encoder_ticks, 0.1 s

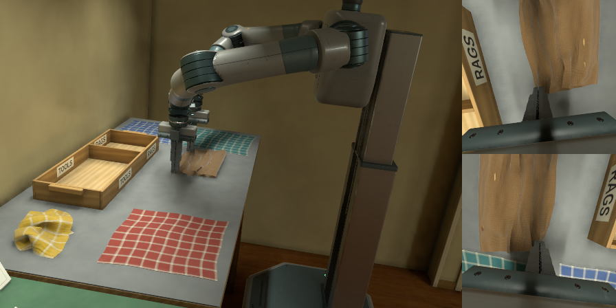R joints 83 24 -118 95 79 -60 -15, 579 -121 13, 0 0 -100, 100 0 0, 2. L joints 78 26 -110 94 76 -65 -17, 581 119 13, 0 0 -100, -100 1 0, 2. Torso joints 800. Base. Camera 254 1526 604, 9 -94 -34, -99 -13 10
2990,2326,704,3124,2951,1368,1877,2,2933,2346,794,3120,2908,1303,1852,2,800,0,0,2048

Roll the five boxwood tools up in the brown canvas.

2992,2328,705,3129,2952,1366,1880,4,2935,2347,793,3127,2906,1300,1858,3,799,0,0,2048
